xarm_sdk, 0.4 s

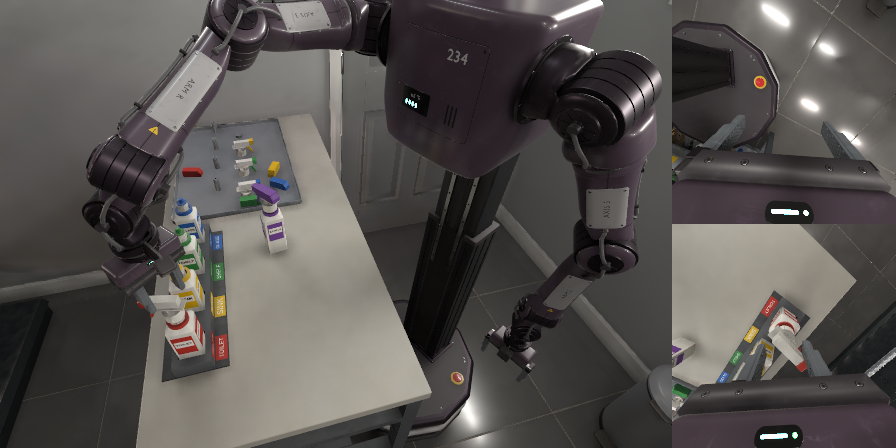R 641 -133 1073, 0 0 -100, 96 28 0, 52. L -59 281 568, -1 0 -100, 0 100 0, 110. Base. Camera 646 371 1625, -45 -56 -69, -78 63 0
right.set_servo_cartesian([641.1, -133.0, 1073.1, 179.8, -0.2, 106.5])
right.set_gripper_position(399)
left.set_servo_cartesian([-58.5, 280.6, 568.0, -179.8, -0.7, 180.0])
left.set_gripper_position(850)
base.move(0.0, 0.0, 0.0)

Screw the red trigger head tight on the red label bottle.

right.set_servo_cartesian([641.2, -132.6, 1055.0, 180.1, -0.2, 121.2])
right.set_gripper_position(90)
left.set_servo_cartesian([-58.8, 280.8, 568.1, -179.8, -0.8, 180.0])
